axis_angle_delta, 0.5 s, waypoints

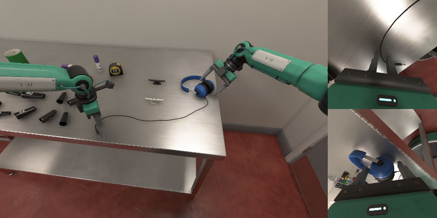R 747 -208 890, -7 58 -81, -74 -58 -34, 88. L 552 283 867, -1 -1 -100, -90 -44 1, 24. Camera 135 2 1401, 67 1 -74, 1 -100 0

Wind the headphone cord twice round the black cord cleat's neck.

right position: 0.0 0.0 0.0; rotation: 0.15 0.19 0.97 0.1; gripper: 6.0
left position: 0.0 0.0 0.0; rotation: -0.09 -0.37 -0.92 0.4
